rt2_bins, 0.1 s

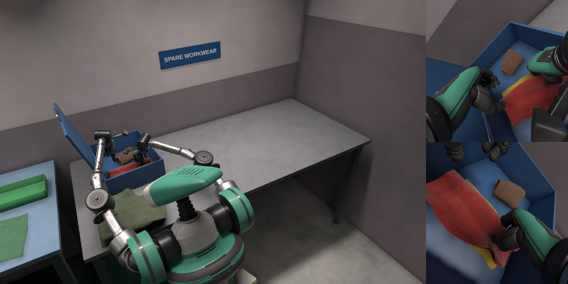R 756 -9 36, -14 -2 -99, 98 14 -14, 7, tips 15 39 122, 19 61 125, 3 60 125, -13 56 122, -28 56 109. L 783 115 146, -1 1 -100, -98 20 2, 42, tips 15 -18 124, 21 -75 125, 4 -75 125, -12 -76 122, -27 -78 109. Base. Camera -530 304 1003, 71 -44 -55, -55 -83 -4

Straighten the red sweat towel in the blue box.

0 128 128 129 128 126 127 255 128 128 128 128 128 128 128 128 128 128 128 128 128 128 128 128 128 128 128 128 128 145 128 128 128 128 128 128 128 128 128 128 128 128 128 128 128 128 128 128
